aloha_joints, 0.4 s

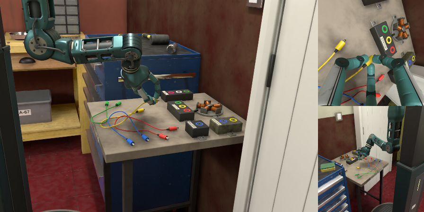R joints 6 -6 104 39 -100 28, 419 81 879, 55 26 -79, 69 -67 26, 12, tips 0 -15 152, 11 6 151, -13 8 152. Torso joints 790. Base. Camera 338 -949 1246, 9 93 -36, 100 -9 3
[0.099, -0.109, 1.807, 0.687, -1.752, 0.490, 0.08, 0.000, -0.015, 0.152, 0.011, 0.006, 0.151, -0.013, 0.008, 0.152, 0.790, 0.000, 0.000, 0.000]

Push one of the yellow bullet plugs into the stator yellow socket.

[0.099, -0.091, 1.851, 0.711, -1.682, 0.822, 0.00, 0.000, -0.012, 0.151, 0.010, 0.005, 0.150, -0.009, 0.005, 0.150, 0.790, 0.000, 0.000, 0.001]
